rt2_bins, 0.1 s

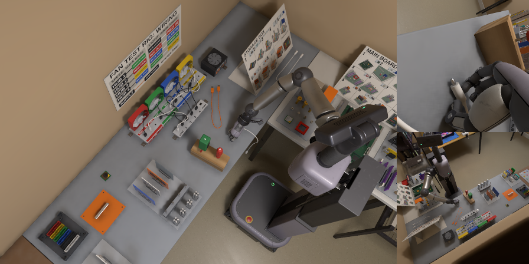R 432 -50 801, 22 2 -97, -13 99 -1, 7, tips 15 26 90, 15 54 92, 5 36 59, -8 35 53. Base. Camera 265 605 2443, 18 -32 -93, -80 -60 5

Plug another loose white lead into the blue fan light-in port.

0 128 128 128 128 131 128 234 128 128 128 128 128 128 128 128 128 128 128 128 128 128 128
